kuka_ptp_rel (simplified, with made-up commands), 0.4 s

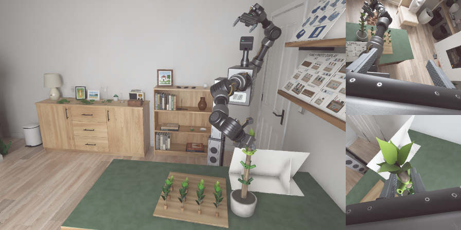R joints 67 101 -124 45 39 99 -103, 197 -753 1179, 38 69 -62, 87 -49 0, 31. L joints 154 -6 -38 77 -59 44 159, 30 -177 1772, -32 -74 -59, -93 13 35, 110. Torso joints 932. Base. Camera 248 -1785 1627, -39 87 -29, 91 41 1

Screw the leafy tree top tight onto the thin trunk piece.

R: PTP_REL {A1 -11.85, A2 7.87, A3 2.95, A4 15.44, A5 8.09, A6 -23.97, A7 13.06}
R: GRIP(0.0)
L: PTP_REL {A1 -0.05, A2 -0.15, A3 -0.34, A4 -0.41, A5 0.06, A6 0.19, A7 -0.37}
